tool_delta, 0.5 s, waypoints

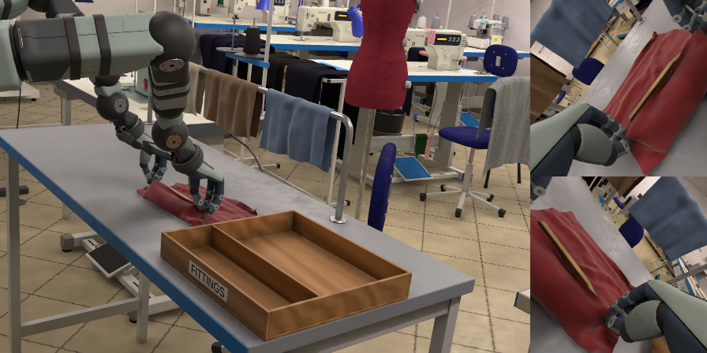R -83 501 1353, 2 100 3, 75 -4 66, 0, tips 13 36 103, 18 46 105, 4 45 104, -11 41 102. L -214 501 1505, 0 100 -1, -84 -1 -54, 0, tips 13 -36 103, 17 -47 105, 4 -45 104, -10 -41 102. Base. Camera 1354, 3 30 95, 100 -9 0

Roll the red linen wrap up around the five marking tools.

R498502498500500500501t500506498i499494498m500499500r500500500 L497495497t501493498i500506498m500501499r500500500 B500500500
